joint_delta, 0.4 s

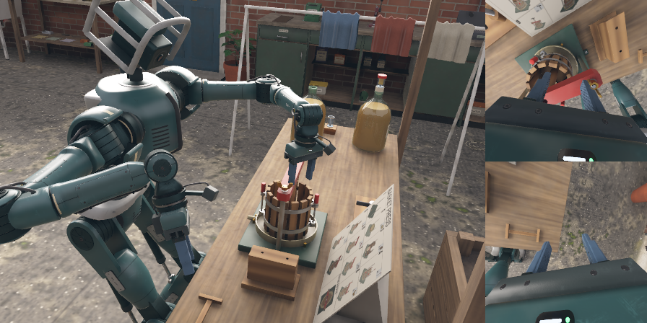R joints 121 95 -105 131 -102 93 9, 363 -417 321, 35 -19 -92, 37 -87 32, 60. L joints 93 22 -87 80 -88 96 17, 517 89 280, -1 2 -100, -66 -75 -1, 58. Torso joints 351. Base. Camera 636 -1039 913, -23 86 -46, 96 28 5

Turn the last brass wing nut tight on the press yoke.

R500500500500500500499500 L500453500488498496567499 B500500500
